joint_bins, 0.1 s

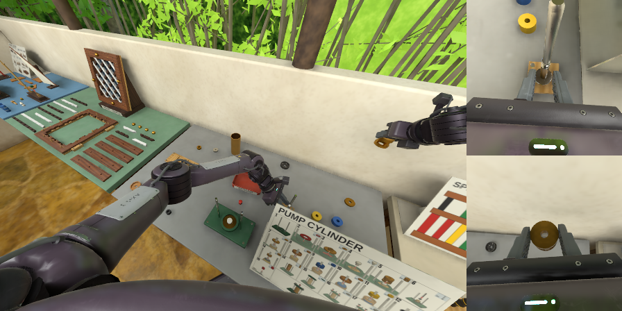R joints 107 81 -99 96 -56 -17 -67, 609 -498 346, 69 -17 -71, -24 -97 0, 43. L joints 63 -3 -91 48 -53 21 -156, 453 -191 55, -28 -65 -71, -92 39 0, 26. Torso joints 820. Base. Camera 135 4 710, 67 7 -74, 10 -99 0

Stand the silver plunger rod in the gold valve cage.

128 128 128 128 128 128 128 78 127 125 127 125 129 128 128 60 128 128 128 128
